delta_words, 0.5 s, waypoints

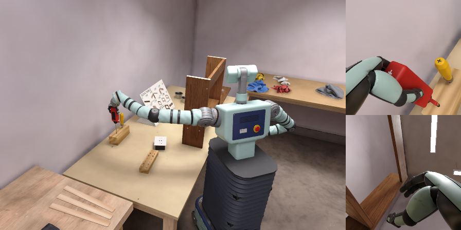R 532 909 1717, -49 10 87, -5 -99 9, 46, tips 12 10 104, 18 69 105, 3 68 105. L -385 825 1530, 5 99 10, 77 2 -64, 34, tips 26 -18 104, 15 -67 106, 3 -61 104. Base. Camera 1787, 2 47 88, 100 -4 0

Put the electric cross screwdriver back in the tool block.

R right 1 down 1 near 1 tipaway 0 open 1t499500500i500501500m500500500 L down 35 tipaway 0 close 14t497476493i501507500m501510497 B500500499
